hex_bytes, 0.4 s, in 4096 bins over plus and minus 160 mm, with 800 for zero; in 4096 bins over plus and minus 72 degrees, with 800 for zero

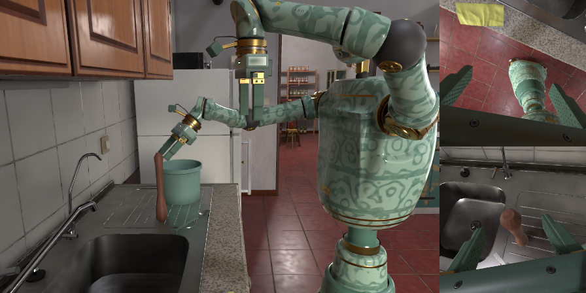R -190 236 1057, -66 70 -27, -37 0 93, 80. L 66 67 708, -1 100 0, -15 0 99, 110. Camera 475, 0 20 98, 100 2 0

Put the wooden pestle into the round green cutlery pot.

7DE804A3F80080080045D800801800800800800000
